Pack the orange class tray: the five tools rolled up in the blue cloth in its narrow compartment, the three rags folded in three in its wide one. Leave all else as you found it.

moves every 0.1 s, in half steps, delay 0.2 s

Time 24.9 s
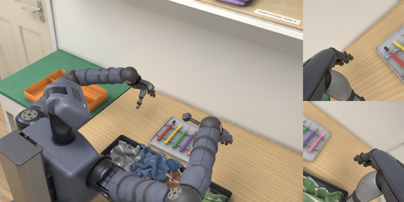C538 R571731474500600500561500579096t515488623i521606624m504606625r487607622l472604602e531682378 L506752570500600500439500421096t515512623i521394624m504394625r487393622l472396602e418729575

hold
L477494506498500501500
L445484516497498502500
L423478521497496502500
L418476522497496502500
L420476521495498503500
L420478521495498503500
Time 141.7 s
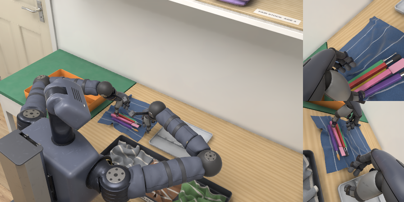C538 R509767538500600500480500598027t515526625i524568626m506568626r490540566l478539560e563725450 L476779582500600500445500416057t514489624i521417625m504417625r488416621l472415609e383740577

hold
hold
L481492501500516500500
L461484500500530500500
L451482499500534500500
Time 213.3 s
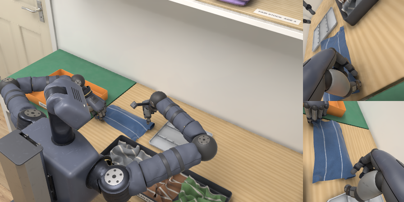C538 R508764551500600500473500596015t515526625i515567625m506543574r490540566l479539559e558715459 L446789577508599512415500552002t515466624i516440626m506457574r490460566l478461560e348736564

L497474495
L498480497e497488499
L499490498
hold
hold
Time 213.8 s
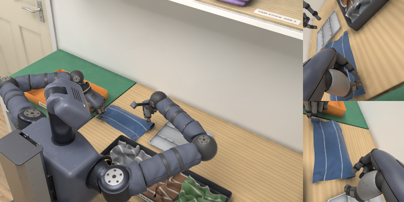C538 R508764551500600500473500596015t515526625i515567625m506543574r490540566l479539559e558715459 L445782576508599512415500552002t515466624i516440626m506457574r490460566l478461560e347734564

R503500493 L512496504497486499500t500504500i499496500
R507500488 L523492509496474501500t500513500i499488500
R510500486 L528490510496470501500t500520500i499480500
R511500488 L526490509496468501500t500526500i500475500
R510500486 L526490509496468501500t500526500i500474500
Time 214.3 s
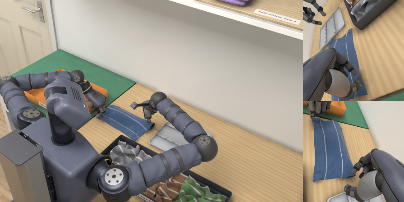C538 R509764549500600500473500596015t515526625i515567625m506543574r490540566l479539559e559715458 L448781577506599511410501544008t515469624i515437626m506457574r490460566l478461560e348734564

R508500487 L526492509496470501500
R508500487 L526492509496470501500
R508500487 L526490509496468501500
R510500486 L526490509497468499500
R510500486 L524492507497470499500
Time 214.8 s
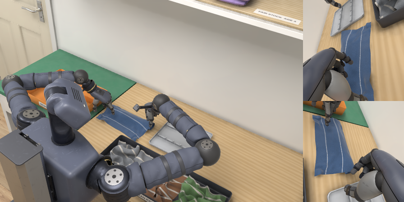C538 R511764546500600500473500596015t515526625i515567625m506543574r490540566l479539559e560716454 L455779579503600508401501516056t515501625i515404626m506457574r490460566l478461560e352734567

R508500487 L524492510496470501500
R508500487 L524490510494468499500
R508500487 L526490509494468499500e522494511
R508498487 L526492509496470501500e526488514
R508498487e503494486 L526492509496470501500e528494512
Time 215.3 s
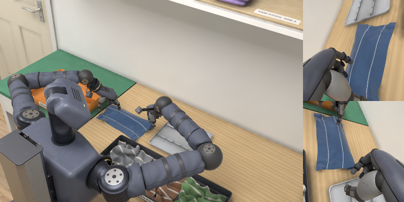C538 R514764542500600500473500596015t515526625i515567625m506543574r490540566l479539559e562716450 L461776582501600504401502486057t515502625i515404626m506457574r490460566l478461560e358733570

R510500486 L526492509496468501500
R511496485 L526494506497468499500
R514494481 L528498505500468500500
R514490478 L531498503500468500500
R513490479 L531500503500466500500
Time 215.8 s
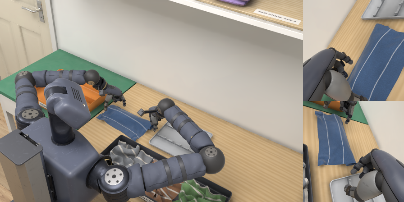C538 R516764539500600500473500596015t515526625i515567625m506543574r490540566l479539559e563716446 L468774584500600500409500458057t515502625i515404626m506457574r490460566l478461560e366732573

R514490481 L528500502500466500500
R514490481 L528500502501466502500
R514490478 L529500504501468502500
R514492478 L531500503500468500500e552496508
R514492478 L529500504500466500500e553494507
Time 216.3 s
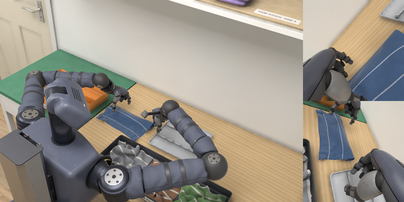C538 R520761533500600500473500596015t515526625i515567625m506543574r490540566l479539559e564716439 L476774585500600500427500432057t515502625i515404626m506457574r490460566l478461560e378733577

R512492482e501496477 L528500502502470499500e551496507
R507494488e500492486 L517500500500482500500
Re501498494 L504498499500494500500
hold
L500500500
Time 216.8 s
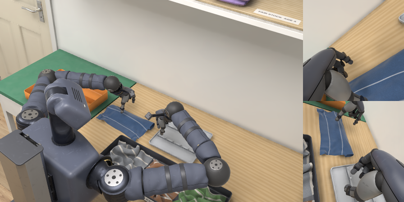C538 R524759528500600500473500596015t515526625i515567625m506543574r490540566l479539559e565715433 L484774586500600500447500415057t515502625i515404626m506457574r490460566l478461560e390732578

hold
Lt500501500i501499500m500500504
Lt500504500i504495500m499498521
Lt500507499i506492499m499477542
Lt500508499i507492499m500445545
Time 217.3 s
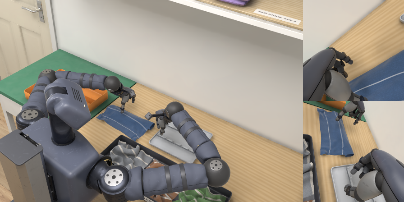C538 R524759528500600500473500596015t515526625i515567625m506543574r490540566l479539559e565716433 L484774586500600500448500415057t515502625i515404626m506457575r490460566l478461560e390732578

Lt500506499m501446530
Lm501459509
Lm501481500
hold
hold
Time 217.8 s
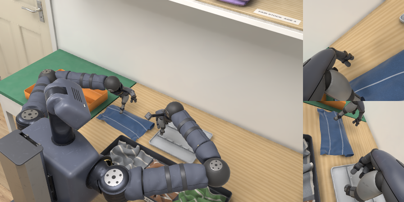C538 R523759528500600500473500596015t515526625i515567625m506543574r490540566l479539559e565716433 L484774586500600500448500415096t515512623i523395624m506402626r490460566l478461560e390732578

hold
hold
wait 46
L500510500t500491501i500509501m500505500
L500520500m500512500
L498522501t500492501m500512500
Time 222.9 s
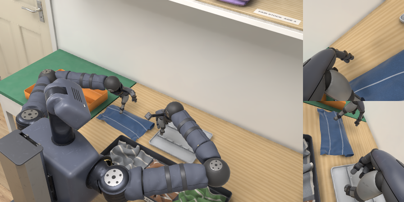C538 R523759528500600500473500596015t515526625i515567625m506543574r490540566l479539559e565716433 L484774586500600500448500415096t515512623i523395624m507394625r490460566l478461560e390732578

L498520501t500495500i500505500m500505500
L500522500t500498500i500501500
L500522500t500493501i500504501m500502500r500500499l500500499
L500522500t500499500i500501500r500499500l501500500
L499522498t500495500i500503500m500502500l500500499
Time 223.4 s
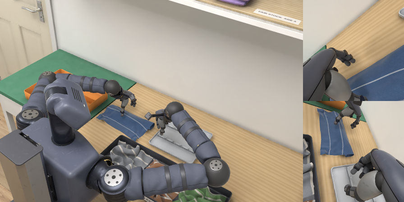C538 R523759528500600500473500596015t515526625i515567625m506543574r490540566l479539559e565716433 L484781586500600500448500415082t515501624i523405625m506404625r490460566l478461560e390735578

L499522498t500492500i500504500m500503500r500499498l500500498
L500520500t500502500i501500500m500501500r500501500l500501500
L500518500t500504500m500499500r500501501l500500501
L500516500m500499500
L500512500i500499500
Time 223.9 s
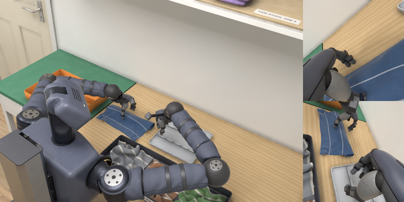C538 R523759528500600500473500596015t515526625i515567625m506543574r490540566l479539559e565716433 L484786586500600500448500415073t515496625i524409626m506408625r490460565l478461559e390738578

L500512500
L500512500
L500512500
hold
hold
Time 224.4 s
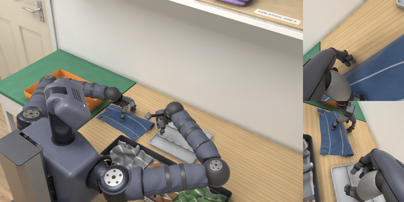C538 R523759528500600500473500596015t515526625i515567625m506543574r490540566l479539559e565716433 L484790586500600500448500415078t515499625i524407626m506407625r490460566l478461560e390740578

hold
Lt500496500i500504500m500505500
hold
L500500500t500496500i500504500m500505500
Lt500496500i500504500m500505500
Lt500496500i500504500m500505500
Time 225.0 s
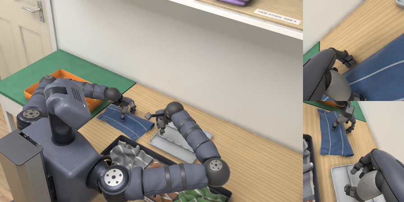C538 R523759528500600500473500596015t515526625i515567625m506543574r490540566l479539559e565716433 L484791586500600500448500415071t515496625i524410626m506411625r490460567l478461560e390740578

Lt500496500i500504500m500505500
Lt500496500i500504500m500505500
Lt500496500i500504500m500505500
Lt500496500i500504500m500505500
Lt500496500i500505500m500505500
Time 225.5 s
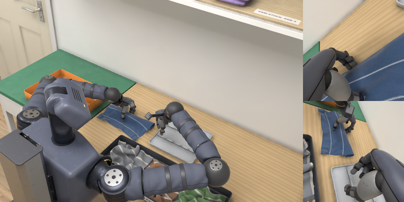C538 R523759528500600500473500596015t515526625i515567625m506543574r490540566l479539559e565716433 L484791586500600500448500415059t515491625i524416626m506418625r490460567l478461560e390740578

Lt500496500i500505500m500505500
Lt500496500i500505500m500505500
Lt500496500i500505500m500505500
Lt500496500i500506500m500506500
Lt500495500i500506500m500506500
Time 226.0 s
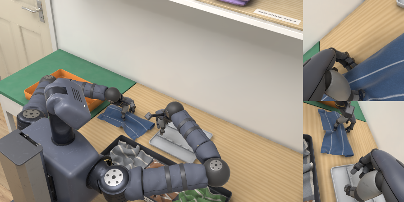C538 R523759528500600500473500596015t515526625i515567625m506543574r490540566l479539559e565716433 L484791586500600500448500415049t515487625i524423626m506424626r490460567l478461560e390740578

Lt500500499i500506499m500507499
Lt500499500i500507500m500507499
Lm500502499
Lt500498500i500506500
Lt500498500i499508499
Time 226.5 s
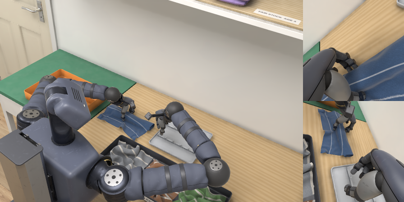C538 R523759528500600500473500596015t515526625i515567625m506543574r490540566l479539559e565716433 L484790586500600500448500415048t515491624i524428626m506428626r490460567l478461560e390740578

Li499509499
Lt500497500i499504499m500501500
Lt501488500i499506499m500504499r500499498l501500499
Lt501480498i499510497m500508497r500500497l501500497
Lt501475497i498513496m499510496
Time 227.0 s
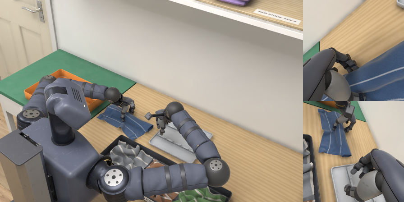C538 R523759528500600500473500596015t515526625i515567625m506543574r490540566l479539559e565716433 L484790586500600500448500415049t515493624i524431626m506429625r490460566l478461560e390740578

Lm499510497r500500497
L500504500t502476497i498512497r500500497l501500497
Li499513497m500508498r500500497
Lt502476497r500500497
Lr500500497l500500498
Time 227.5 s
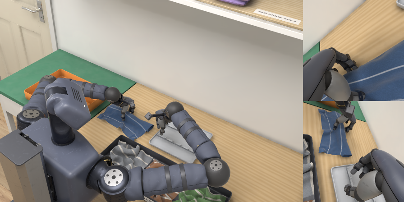C538 R523759528500600500473500596015t515526625i515567625m506543574r490540566l479539559e565716433 L484790586500600500448500415043t514490624i523432626m506432624r490460562l479461556e390740578

Lm500509498l500500498
Lr500499497l500500498
Lt502475497l500499498
Li498513497
Lr499499499
Li498514496l500499499
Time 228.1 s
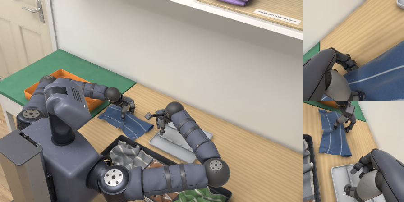C538 R523759528500600500473500596015t515526625i515567625m506543574r490540566l479539559e565716433 L484790586500600500448501415043t514490624i524432626m507432625r491460557l479460552e390740578

Lm499510497r499498499
hold
Ll500499500
Lt502474496
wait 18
L499498498502500499500
L499490498505500497500
L500484500505500497500t502476496m500509497e494488502
L498484501505498497500t502479497i499510497m500509497
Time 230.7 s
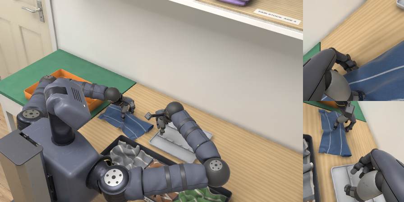C538 R523759528500600500473500596015t515526625i515567625m506543574r490540566l479539559e565716433 L484790586501600501447502415041t514489624i524434626m506433625r490458556l478458551e390740578

L500480500507500495500
L499480498507500495500t502477497i499512497m500510497
L499482498505500497500t502476496m500511496
L499484498505500497500
L500488500t503476496i498514496m499513495
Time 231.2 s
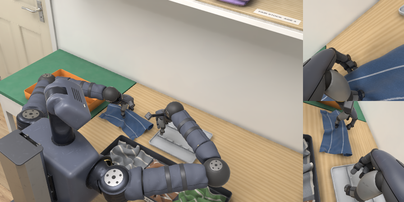C538 R523759528500600500473500596015t515526625i515567625m506543574r490540566l479539559e565716433 L484785586505600507448508415038t514487624i524435626m507432626r490458556l478458551e389738578

hold
hold
hold
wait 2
L498492497509500496500
L497484495518500490500
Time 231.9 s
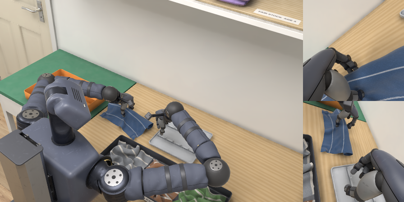C538 R523759528500600500473500596015t515526625i515567625m506543574r490540566l479539559e565716433 L484783586506599509448510415038t514487624i524436626m507432626r490458556l478458551e388737578

L497480495518500488500
L497480495518500488500
L497480495519500489500
L497482495519500489500
L497482495518500488500
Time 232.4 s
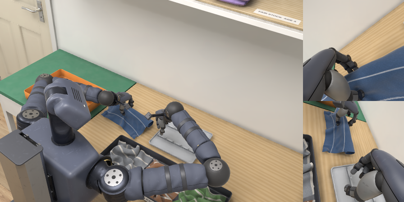C538 R523759528500600500473500596015t515526625i515567625m506543574r490540566l479539559e565716433 L483779585515596524450528418038t514487624i524436626m507432626r490458556l478458551e386738578

L497480495518500488500e496502498
L497480495519500489500e497498499
L497482495518500490500
L498490497510500493500
hold
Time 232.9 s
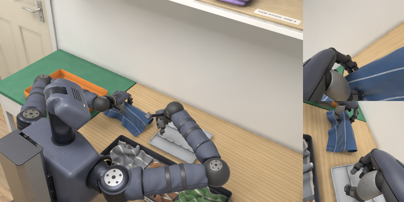C538 R523759528500600500473500596015t515526625i515567625m506543574r490540566l479539559e565716433 L483773585525588540454547425038t514487624i524436626m507432626r490458556l478458551e384739577

L500500500
hold
hold
hold
hold
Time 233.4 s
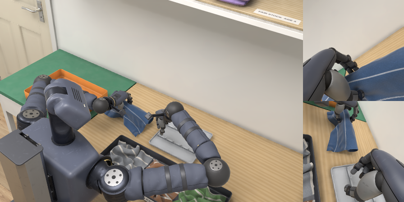C538 R523759528500600500473500596015t515526625i515567625m506543574r490540566l479539559e565716433 L483772585526587542455550426038t514487624i524436626m507432626r490458556l478458551e384739577

R498498501 L498496501
R491496511502500499500 L493484512502498499500
R483492521503502501500 L487470523503494498500
R478490525503502501500 L483464531503494498500
R476490526503500501500 L483464531502494499500
R476490526506500501500 L484464530502494499500
R478490525 L484466530503494498500
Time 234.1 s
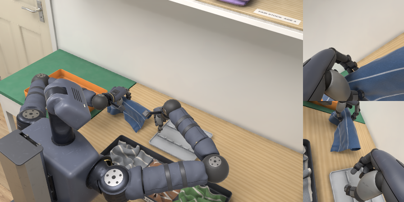C538 R520758532500600501474499597015t515526625i515567625m506543574r490540566l479539559e564715437 L481767589526586545458552426038t514487624i524436626m507432626r490458556l478458551e381737577

R478492525503500501500 L476476539e467486494
R476492526503502501500 L465490548502500499500e453488488
R475492524503502501500 L461498553503500498500e449492486
R477490523506500501500e491488523 L463500552503500498500
R478490525 L465496551503500498500
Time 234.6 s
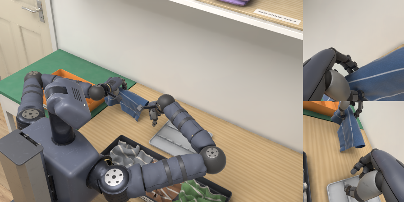C538 R514756539499600505474495597015t515526625i515567625m506543574r490540566l479539559e563713445 L474760599525584547461553425038t514487624i524436626m507432626r490458556l478458551e373734575

R478490525503500501500 L463496549
R478490525503502501500 L465498551503500498500
R478490525506502501500 L463498552
R476490526 L463498552502500499500
R478490525503500501500 L465498551503500498500
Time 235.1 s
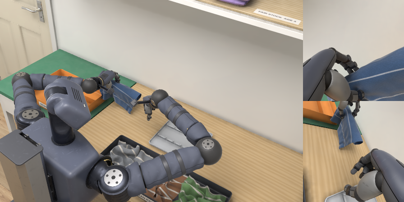C538 R508753546498600508475492597015t515526625i515567625m506543574r490540566l479539559e560710452 L464760614527583550462556427038t514487624i524436626m507432626r490458556l478458551e361733571

R478490525503500501500 L465498551
R478492525506500501500 L463496552503500498500
R478492525 L463496552
R478490525503502501500 L465498551502500499500
R478490525503502501500 L465498551503500498500e484492491
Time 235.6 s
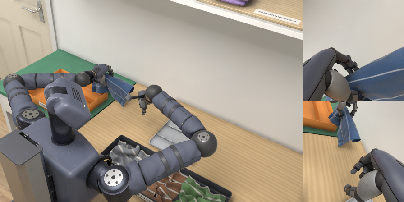C538 R502751553498599511475488596015t515526625i515567625m506543574r490540566l479539559e557709460 L454760628528581551462558428038t514487624i524436626m507432626r490458556l478458551e353733567

R478490525504500502500e486490522 L463498549
R475490524506500501500 L462496550503500498500
R478490525 L465496551
R478492525503502501500 L465496551502498499500
R478492525504500502500 L465496551503498498500
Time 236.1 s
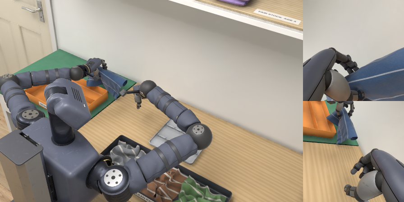C538 R496748560497599515476485596015t515526625i515567625m506543574r490540566l479539559e553707467 L445759642529580553463561429038t514487624i524436626m507432626r490458556l478458551e348732565

R478490525504500502500 L465498551503500498500
R478490525503500501500 L463498552
R478490525504502499500 L463498552503500498500
R478490525 L465498551
R477490523504500502500 L465496551503500498500
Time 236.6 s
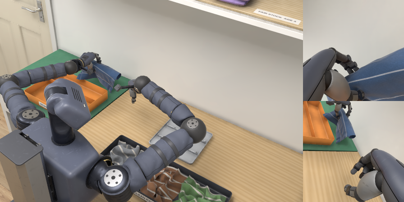C538 R489745567496598517477482596015t515526625i515567625m506543574r490540566l479539559e548707473 L435759657530578555464562430038t514487624i524436626m507432626r490458556l478458551e348732564

R478492525504500502500 L467496547
R478492525504500499500e480492521 L480510528502500499500
R478490525504500499500e479490519 L494522509502500499500
R477490523504502502500e481494518 L499526498
R478490525504502502500 L499526498503498498500
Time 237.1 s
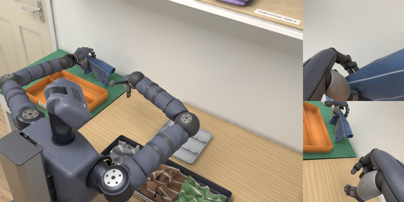C538 R483743575496598521478479595015t515526625i515567625m506543574r490540566l479539559e543706480 L426759669532576556465564432038t514487624i524436626m507432626r490458556l478458551e350732565

R478490525 L502526499
R478490525503500501500 L500528500502500499500
R478490525506500501500 L500526500
R479492522 L501526497502500499500
R487496513 L501514497
